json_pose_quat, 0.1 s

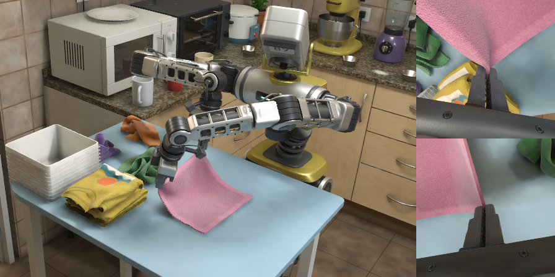R 322 -107 122, 20 1 -98, 3 -100 0, 3. L 541 -87 93, -6 -34 -94, 77 58 -27, 4. Base. Camera 1507 774 906, -72 -52 -46, -61 79 6
{"right": {"position": [0.322, -0.107, 0.122], "rotation": [0.002, -0.995, -0.017, -0.102], "gripper": 0.003}, "left": {"position": [0.541, -0.087, 0.093], "rotation": [0.047, 0.423, 0.889, -0.172], "gripper": 0.004}, "base": [0.000, 0.000, 0.000]}

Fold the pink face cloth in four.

{"right": {"position": [0.321, -0.104, 0.123], "rotation": [-0.001, -0.994, -0.018, -0.104], "gripper": 0.006}, "left": {"position": [0.541, -0.085, 0.094], "rotation": [0.048, 0.421, 0.889, -0.174], "gripper": 0.000}}
